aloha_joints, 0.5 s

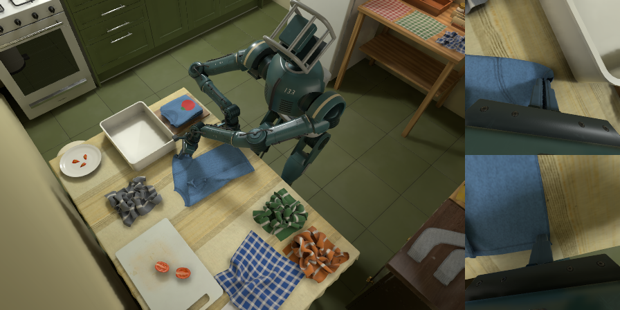R joints 61 43 -93 132 54 -84 94, 295 -119 776, 9 5 -99, -6 -100 -5, 0. L joints 73 -21 -100 43 57 -55 43, 548 -197 777, 46 -20 -87, -53 -84 -9, 4. Torso joints 347. Base. Camera 952 732 2180, -36 -45 -82, -79 61 1
[1.267, -0.362, -1.750, 0.750, 0.999, -0.963, 0.753, 0.03, 1.073, 0.759, -1.629, 2.305, 0.942, -1.474, 1.641, 0.00, 0.347, 0.000, 0.000, 0.000]

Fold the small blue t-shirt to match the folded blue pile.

[1.259, -0.367, -1.750, 0.736, 1.004, -0.957, 0.745, 0.04, 1.113, 0.762, -1.567, 2.301, 1.119, -1.508, 1.607, 0.00, 0.347, 0.000, 0.000, 0.000]
